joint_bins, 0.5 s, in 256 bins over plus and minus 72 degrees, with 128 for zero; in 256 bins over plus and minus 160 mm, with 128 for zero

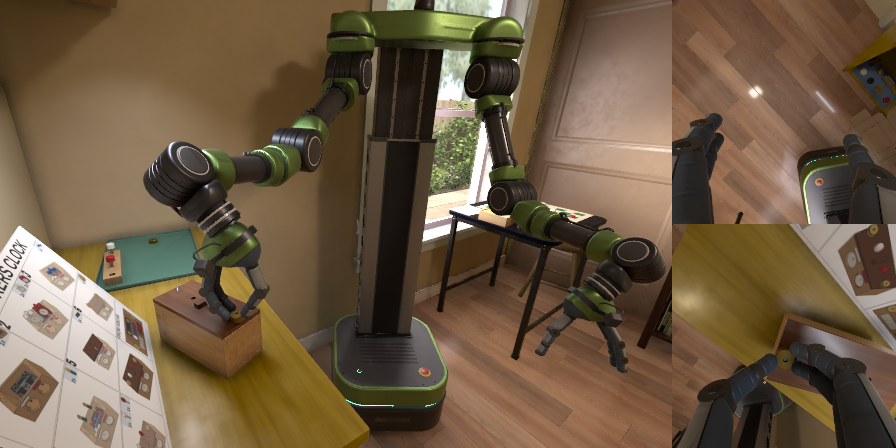R joints 24 53 43 40 -105 81, 702 -425 935, 0 0 -100, -13 -99 0, 13, tips 0 -15 145, 12 15 147, -12 15 147. L joints 16 22 68 41 -100 58, 613 282 767, 22 -6 -97, -25 -97 0, 126, tips 0 75 145, 12 -74 147, -12 -74 147. Torso joints 616. Base. Camera 1159 -273 1258, -94 2 -34, 1 100 3

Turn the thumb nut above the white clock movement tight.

124 105 171 99 173 227 26 128 128 129 128 128 128 128 127 128 128 128 127 128 128 128 255 128 128 128 128 128 128 128 128 128 128 128 128 128
